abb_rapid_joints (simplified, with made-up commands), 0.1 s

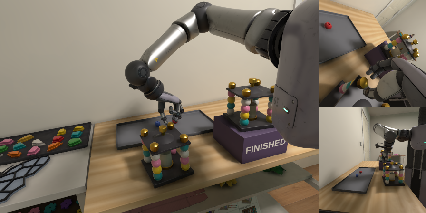R joints 119 51 43 113 109 98 15, 357 -244 970, 0 0 -100, -82 -58 1, 23, tips 5 20 104, 22 56 105, 6 56 104, -8 35 48. Torso joints 834. Base. Camera 255 316 1239, 22 -91 -36, -98 -20 -9
MoveAbsJ [118.9,51.0,43.0,113.0,108.8,97.8,15.2], v10, fine, tool0;
g_MoveTo 23.4;
Set_thumb [5.5,19.9,103.7];
Set_index [21.6,55.5,104.9];
Set_middle [5.7,56.4,104.3];
Set_ring [-8.0,34.5,48.3];
Set_torso [833.6];
Set_base [0.0,0.0,0.0];

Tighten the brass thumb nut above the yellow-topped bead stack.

MoveAbsJ [128.0,53.5,42.5,115.5,109.5,104.2,8.9], v400, fine, tool0;
g_MoveTo 51.0;
Set_thumb [11.5,6.9,104.7];
Set_index [20.6,70.4,104.9];
Set_middle [5.7,70.4,105.3];
Set_ring [-8.0,33.8,52.7];
Set_base [0.1,0.1,0.0];
